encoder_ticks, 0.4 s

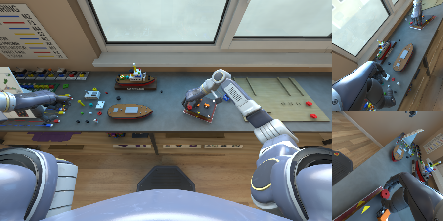R joints 42 56 -73 72 88 -80 -72, 500 -146 53, 0 0 -100, -4 100 0, 23, tips 14 28 124, 24 66 125, 7 67 125, -10 41 61, -21 39 55. L joints 102 64 -59 106 92 -94 -31, 344 420 232, 0 -1 -100, -88 48 0, 21, tips 17 -22 107, 17 -72 108, 6 -43 74, -10 -40 66, -21 -39 60. Torso joints 564. Base. Head 0 57. Camera 102 1 632, 54 0 -84, 0 -100 0
2530,2689,1216,2862,3044,1135,1233,23,14,28,124,24,66,125,7,67,125,-10,41,61,-21,39,55,3211,2774,1377,3256,3091,981,1695,21,17,-22,107,17,-72,108,6,-43,74,-10,-40,66,-21,-39,60,564,0,0,2048,2048,2700

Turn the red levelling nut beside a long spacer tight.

2681,2552,1146,3132,2642,1305,1902,8,16,37,122,23,62,124,6,61,123,-10,42,57,-21,40,53,3210,2774,1376,3255,3089,982,1695,21,17,-22,107,17,-72,108,6,-43,75,-10,-41,67,-21,-38,59,565,0,0,2048,2048,2700
